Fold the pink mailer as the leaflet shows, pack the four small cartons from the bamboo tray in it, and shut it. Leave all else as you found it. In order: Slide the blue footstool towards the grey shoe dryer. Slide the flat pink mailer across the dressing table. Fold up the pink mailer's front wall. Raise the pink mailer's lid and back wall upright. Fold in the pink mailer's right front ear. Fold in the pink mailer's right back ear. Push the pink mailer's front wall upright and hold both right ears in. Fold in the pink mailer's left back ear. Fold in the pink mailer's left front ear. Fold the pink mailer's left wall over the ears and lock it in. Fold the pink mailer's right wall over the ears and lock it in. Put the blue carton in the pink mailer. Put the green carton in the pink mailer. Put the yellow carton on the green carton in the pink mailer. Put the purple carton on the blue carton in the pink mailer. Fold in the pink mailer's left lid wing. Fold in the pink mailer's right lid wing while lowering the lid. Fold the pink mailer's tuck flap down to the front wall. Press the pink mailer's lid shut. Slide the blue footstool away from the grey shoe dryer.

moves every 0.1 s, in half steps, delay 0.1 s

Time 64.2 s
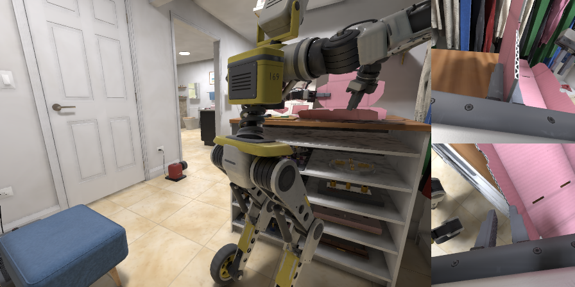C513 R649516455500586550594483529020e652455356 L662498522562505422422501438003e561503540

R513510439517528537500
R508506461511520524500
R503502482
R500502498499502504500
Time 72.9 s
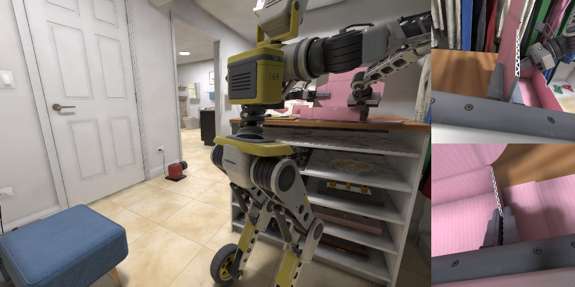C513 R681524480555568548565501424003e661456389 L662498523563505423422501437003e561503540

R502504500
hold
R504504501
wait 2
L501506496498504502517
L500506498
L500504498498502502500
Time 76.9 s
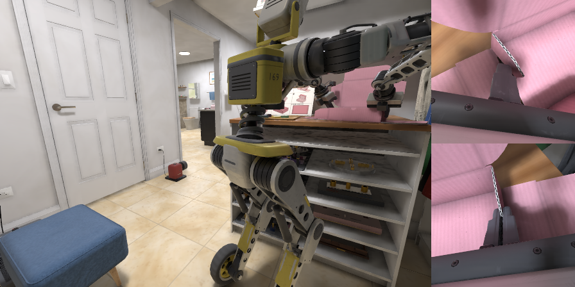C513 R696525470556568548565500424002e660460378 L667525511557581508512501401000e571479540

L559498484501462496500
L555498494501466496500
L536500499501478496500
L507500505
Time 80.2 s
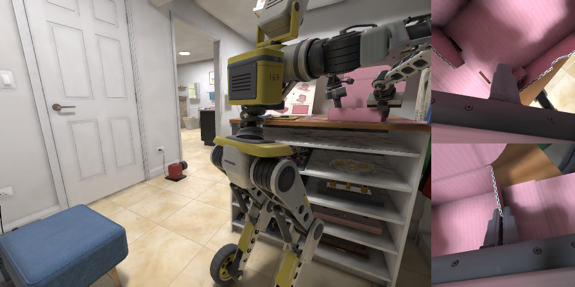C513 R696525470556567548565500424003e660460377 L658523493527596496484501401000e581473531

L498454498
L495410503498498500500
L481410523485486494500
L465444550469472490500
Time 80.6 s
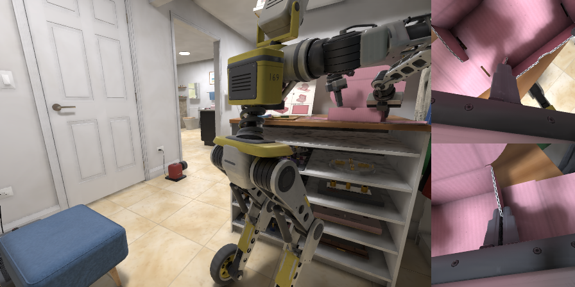C513 R696525470556568548565500424003e660460378 L656509494529595493487496401000e578467533

R502502500503502505500 L452472570458462486500
R502502498507500507500 L447492577452456483500
R503502496510500512500 L444502579450456483500
R505502497514500514500 L444500581450456483500
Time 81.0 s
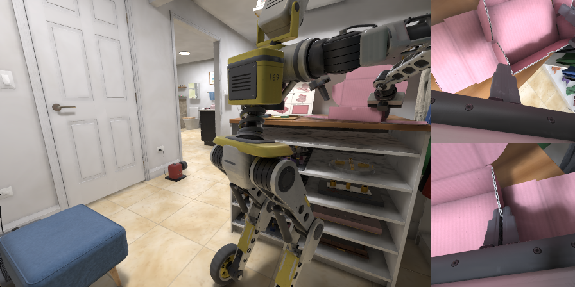C513 R697525470554567550565505424002e660461376 L647506508543587476512468406000e562472546

R505502495514502514500 L446498581450456483500
R505502495514502514500e497502481 L446498581450456483500
R503502496512500512500 L446500583452456483500
R502502498511500510500 L450504582454458483500
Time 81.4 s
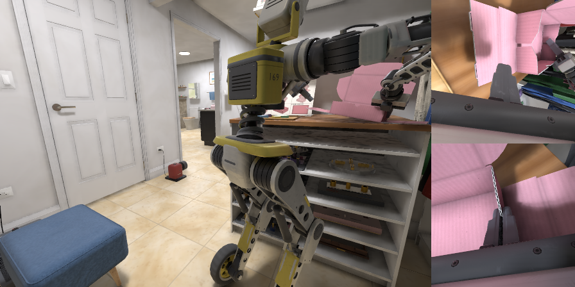C513 R697525469547566558563521425002e659463371 L634505527566566464534431436000e527483555

L473532565465470487500
L500560542479482493500
R500502500500500502500 L526568514490492497500
L544556490
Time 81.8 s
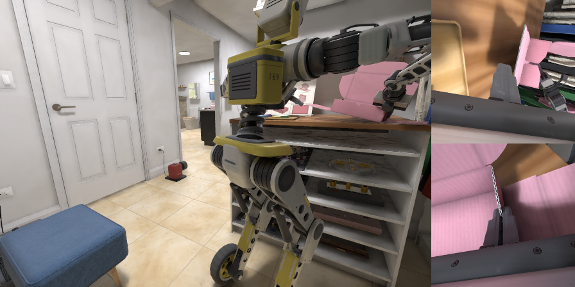C513 R697525469546566560563524426002e659463370 L632515537576554464538418457000e519489554

L559528468e557512500
L563500454
L545472466502498500500
L522458485502494498500
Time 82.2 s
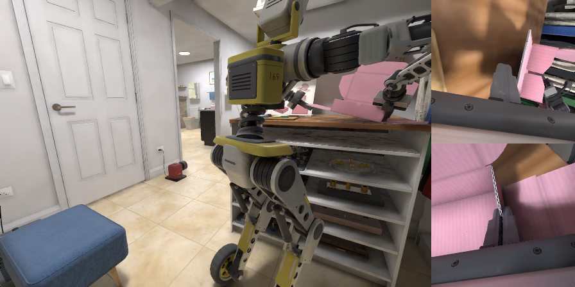C513 R697525469546566560563524426002e659463370 L643518530576554464537418456000e528490554

R500502502496500497500 L518456490503494496500
R498502502491500495500 L522464485503494496500
R497502504487500492500 L529474480503492496500
R495502503485500490500 L532482476505492495500
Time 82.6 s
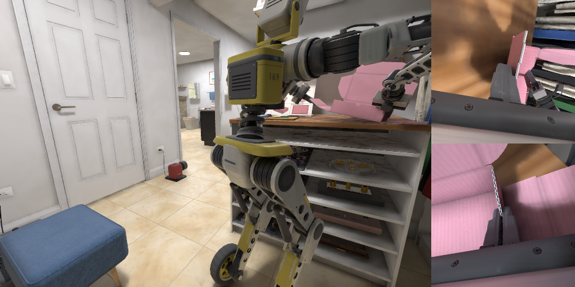C513 R697525469548567557563519425003e659463371 L648509527579553469538418457000e533487554

L521492483
L509498491500498498500
hold
R498504502498498502500
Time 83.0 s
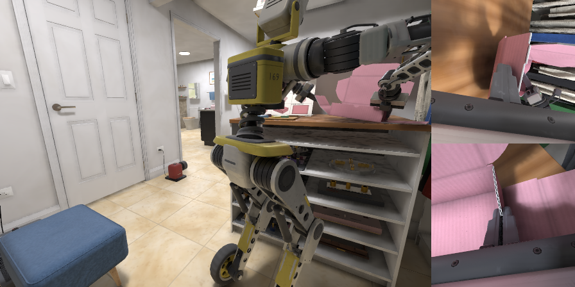C513 R697525470551567554564513424003e660462373 L651507525581552472538418457000e536486554

hold
hold
R498504502493500495500 L515526494502494498540
R495504503485500490500 L530546488505490495540
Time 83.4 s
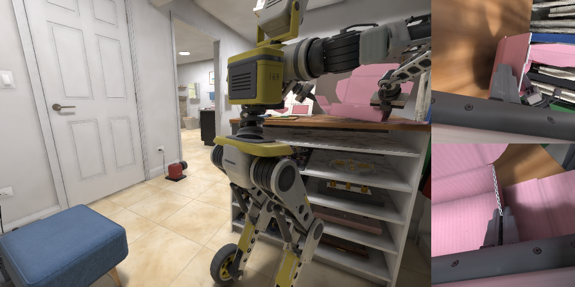C513 R697525470552567553564512424003e660462373 L651508525581552473538418457000e536486554

R495502505485498490500 L538538475505490495540
R495502505491498495500 L543512468507490497522
R497502504496498497500 L555496457512494504500e571496482
Re499492506 L561490454520496513500e590480474
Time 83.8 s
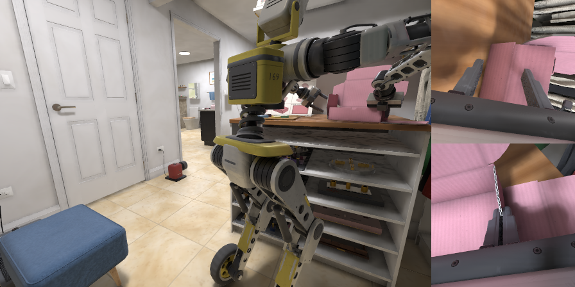C513 R697525470557568547564501423003e661461377 L660514519584551481539419456060e543490552

L550504461528494518500e587476470
R498502502 L530522472533494521500
R495502503 L512536486541494526500
L500538498548494531500
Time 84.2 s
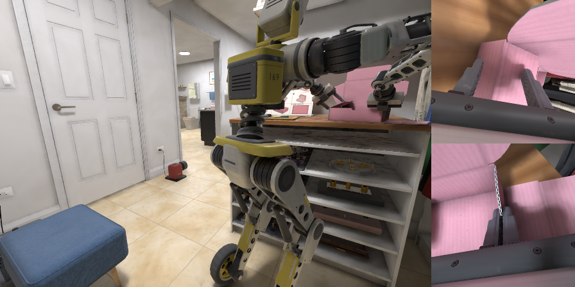C513 R697525470557567547563500423003e661460378 L669516512577564497550436441060e560486546

L493536507553496538500
L490534513556498546500
L490532517552498548500
L490528515542500542500
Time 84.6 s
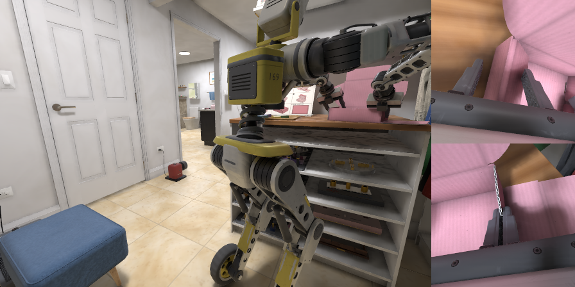C513 R697525470557567547564500423003e661460378 L668521513557578526564478426061e573479538

L492522511524500530500
L497516506
hold
L498506502500500502500
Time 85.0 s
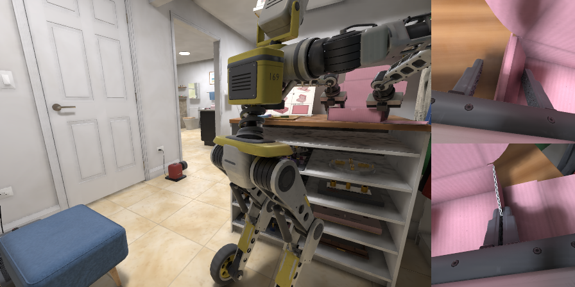C513 R696525470557567547564500423003e661460378 L667525514544581538565500424061e581476531

hold
hold
L504502503500500500460
L506504503500502500460
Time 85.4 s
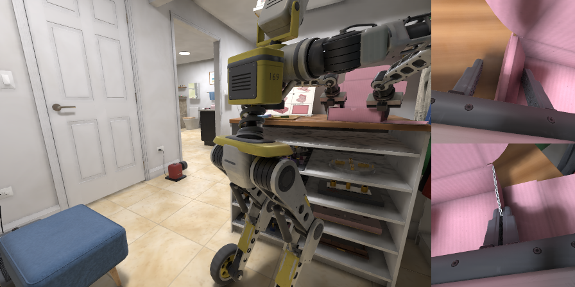C513 R696525470557567547564500423003e661460378 L667526514544582538565500424048e581476531

L507504505500502500460
L507502505502502500480
L505502505502502500500
hold
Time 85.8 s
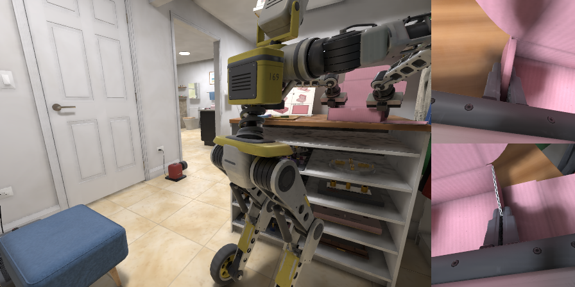C513 R697525471557567547564500423002e661460378 L668526515544582537564500423009e581477530

hold
hold
R498500498498498502527 L500504502502498498508
L500510502503498496500
L500516502505498495500
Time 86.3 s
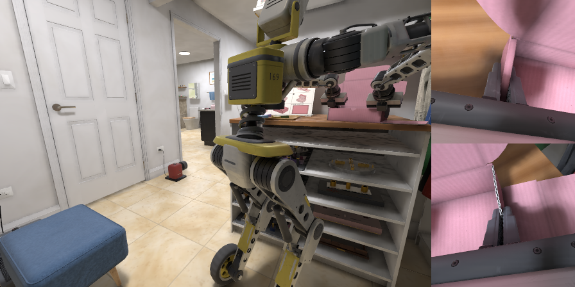C513 R696525470557568547564500423030e660460378 L668526515545581537564500423009e581477530

R500498500 L500524502507500495500
R498486498 L500530502507500495500e500506500
R495470493 L500536502507500493500
R492452489502500502500 L500540502
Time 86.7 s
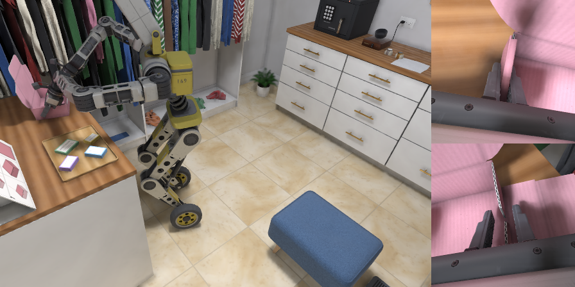C539 R290699594431568474465500593029e354635670 L300704542443580479465499594009e378654498

R513442512497500496500 L500542498
R508440521487496486500 L500544498494500509508
R504444530474492473500 L500544498
R495452538466490464500e540514555 L500544498
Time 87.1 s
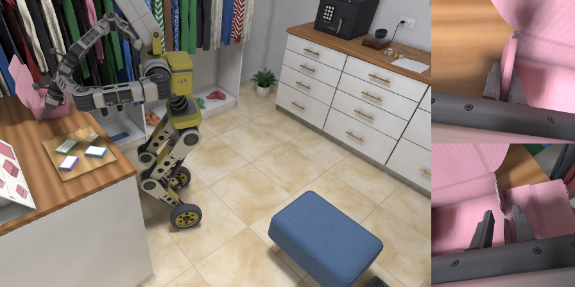C539 R293687598437571468463509593029e359632675 L300704542444580480465499594010e378654498

R491460538462490461500e529526543 L500546498
R492470532464490464500e520528531
R493476524472490473500
R494488511485494485500
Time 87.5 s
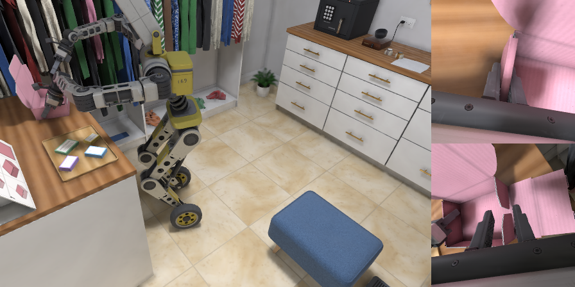C539 R292679605458573446463541583029e366636685 L301705542444581480465499594010e378654498

hold
hold
hold
hold
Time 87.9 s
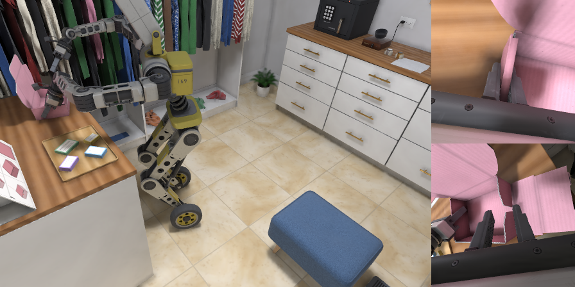C539 R292678607462572442464546581029e366638686 L301705542444581480465499594010e378654498

hold
R493504497
hold
hold
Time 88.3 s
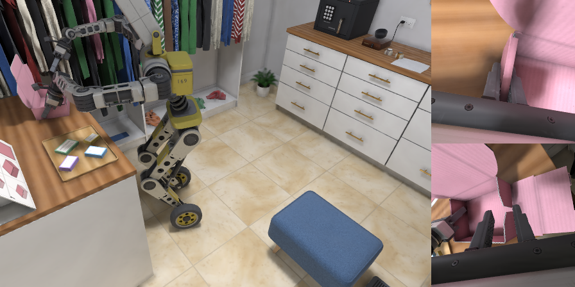C539 R291678606462572442464546581029e366638686 L301705542445581480465499594010e378654498

hold
hold
hold
R511502502497498495470 L500522498495500507490
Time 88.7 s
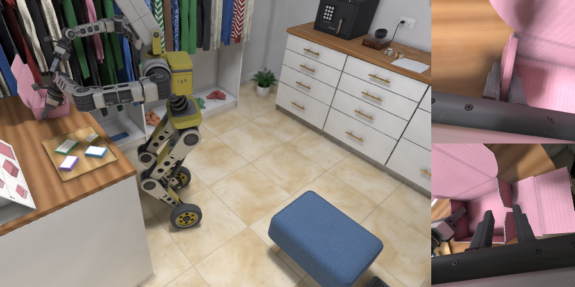C539 R291678606462572442464546581029e366638686 L301705542445581481465499594010e378654498

R525500505493498487500 L502504498498500502500
R540498508489496484500 L508494490501500504500
R551496508486496480500 L518486480503502505500
R557498509486496478500 L529478472507506505500
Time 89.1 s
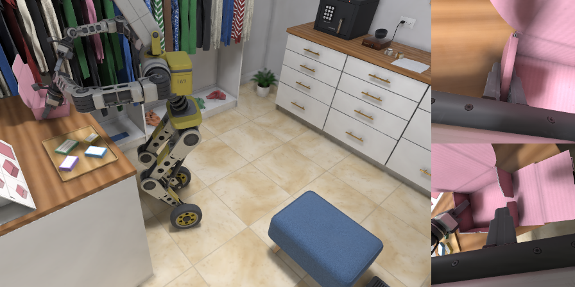C539 R299677608472571436468556576000e370640690 L303704540445581481466498594009e379653495

R555496509486494478500 L535476469509506502500
R555496509486494478500 L540474464511506502500
R555498509486494478500 L543474461511506504500
R555496509486496478500 L546482456511506504500
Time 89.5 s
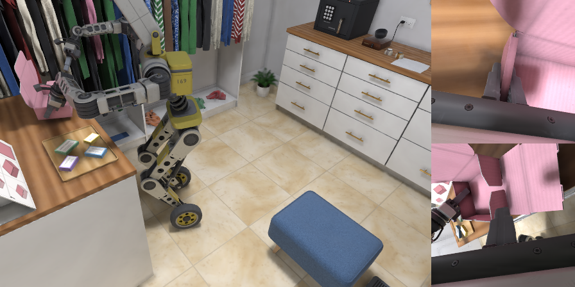C539 R310677610484568428474567570000e374643693 L310699533442581489470491595009e385652484

R555496509486496478500 L548494456511506502500
R553496510486494478500 L546502456513506502500
R553496510486494480500 L545502458513506502500
R544496507488496482500 L541502461511506502500
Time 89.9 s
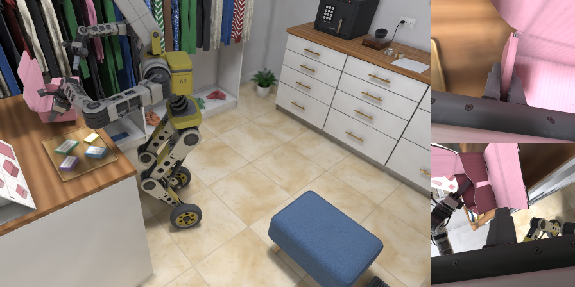C539 R321676612496561421483577561000e380646698 L320697524440580499475483595009e397653470

R534502506491498485500 L538500466509506502500
R510528498495498493500 L531502469508504500500e549498470
R490556492 L524502477506502501500e538494478
R479568486 L513502485
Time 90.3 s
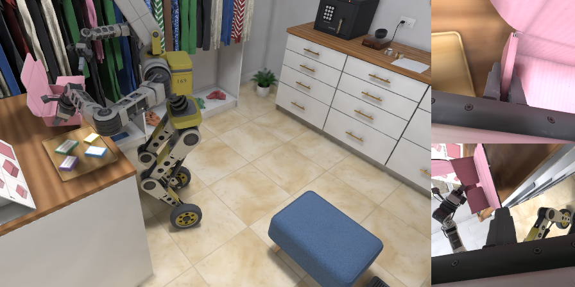C539 R326679612502557418488582556000e384648700 L328697517439579506478476595009e410654462

R478562480
R481536467e465490476 L496500503502500500500
R485512454e462486475 L491500506
R487496447 L485500509
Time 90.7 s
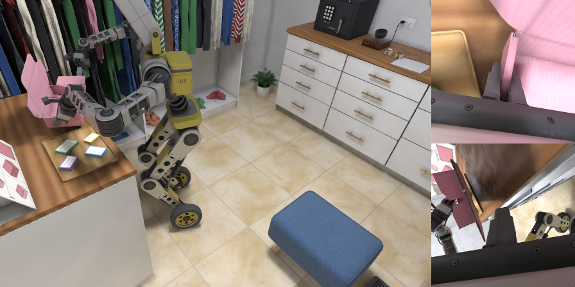C539 R322689605503556418488582556000e376647695 L328698516439579507478475594009e412653460

R488494451 L482500512
R483478475 L476502515
R477464496500502500500 L473506516
R476470501 L471516518494500499500
